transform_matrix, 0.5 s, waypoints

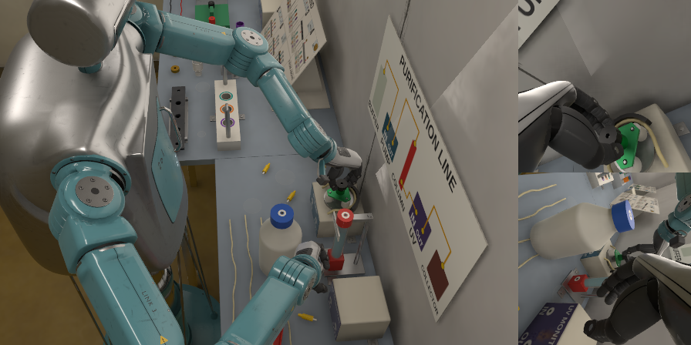R 430 -202 179, 47 -4 -88, 8 100 0, 36, tips 15 21 125, 21 72 126, 4 71 125. L 528 67 146, 0 0 -100, -95 -31 0, 23, tips 16 -27 124, 21 -65 126, 4 -65 126. Base. Camera 252 -710 1146, 6 64 -77, 100 -8 1
right matrix: -0.881 0.084 0.466 0.430 0.075 0.996 -0.039 -0.202 -0.468 0.001 -0.884 0.179; gripper: 0.036; thumb: 0.015 0.021 0.125; index: 0.021 0.072 0.126; middle: 0.004 0.071 0.125
left matrix: 0.311 -0.950 0.002 0.528 -0.950 -0.311 0.005 0.067 -0.004 -0.004 -1.000 0.146; gripper: 0.023; thumb: 0.016 -0.027 0.124; index: 0.021 -0.065 0.126; middle: 0.004 -0.065 0.126
base: 0.000 0.000 0.000

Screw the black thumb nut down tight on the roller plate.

right middle: 0.004 0.072 0.125
left matrix: -0.634 -0.773 -0.003 0.525 -0.773 0.634 0.000 0.067 0.002 0.003 -1.000 0.146; gripper: 0.008; thumb: 0.017 -0.042 0.120; index: 0.021 -0.053 0.123; middle: 0.004 -0.059 0.124
base: 0.000 0.000 0.001
